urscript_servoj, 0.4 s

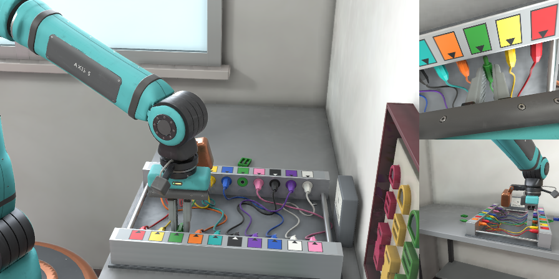R joints 23 -3 115 0 68 -113, 559 -211 50, 0 0 -100, -100 0 0, 12. Camera 712 -1121 651, -10 91 -41, 99 11 0
servoj([0.4015, -0.0560, 2.0049, 0.0028, 1.1881, -1.9697])
rq_move(226)

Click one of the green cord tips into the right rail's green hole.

servoj([0.4221, -0.0472, 1.9965, 0.0021, 1.1874, -1.9903])
rq_move(254)
